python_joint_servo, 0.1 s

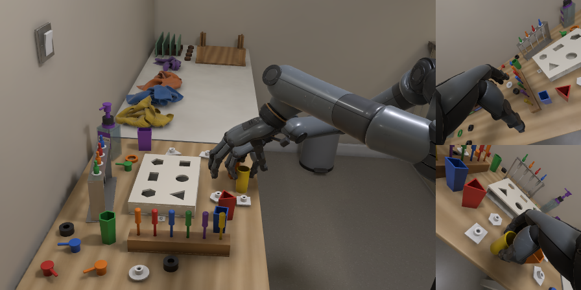R joints 8 45 -21 112 24 -67 36, 565 -289 63, -1 -1 -100, 100 -1 -1, 34, tips 17 19 124, 26 70 125, 6 69 125, -13 41 67. L joints 90 42 -74 82 -115 73 -117, 631 -14 256, 0 0 -100, -100 0 0, 96, tips 17 13 122, 29 -106 123, 6 -107 125, -18 -107 121. Torso joints 653. Base. Camera 793 831 764, -11 -88 -47, -99 10 6
right.servo_j([0.132, 0.791, -0.367, 1.956, 0.425, -1.177, 0.621])
right.gripper.move(0.034)
right.move_thumb(0.017, 0.019, 0.124)
right.move_index(0.026, 0.070, 0.125)
right.move_middle(0.006, 0.069, 0.125)
right.move_ring(-0.013, 0.041, 0.067)
left.servo_j([1.571, 0.728, -1.289, 1.425, -2.015, 1.270, -2.045])
left.gripper.move(0.096)
left.move_thumb(0.017, 0.013, 0.122)
left.move_index(0.029, -0.106, 0.123)
left.move_middle(0.006, -0.107, 0.125)
left.move_ring(-0.018, -0.107, 0.121)
torso.move(0.653)
base.move(0.000, 0.000, 0.000)

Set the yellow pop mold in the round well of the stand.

right.servo_j([0.133, 0.792, -0.366, 1.958, 0.426, -1.179, 0.621])
right.gripper.move(0.018)
right.move_thumb(0.018, 0.032, 0.121)
right.move_index(0.026, 0.064, 0.123)
right.move_middle(0.006, 0.066, 0.123)
right.move_ring(-0.013, 0.041, 0.065)
